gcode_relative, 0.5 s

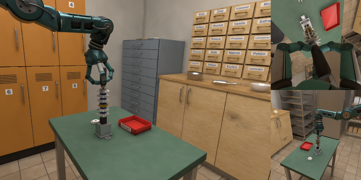R 640 9 246, 20 -22 -96, 64 -71 30, 25, tips 0 -22 135, 18 10 134, -17 10 134. Base. Camera 324 -637 391, 59 77 -23, 80 -60 4

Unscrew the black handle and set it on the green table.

G91 G1 X1.3 Y4.6 Z0.1 A0.2 B0.4 C61.8 S9.2
M100 (thumb) 0.0 3.6 -2.9
M100 (index) -4.6 -2.5 -4.6
M100 (middle) 4.5 -2.5 -3.5
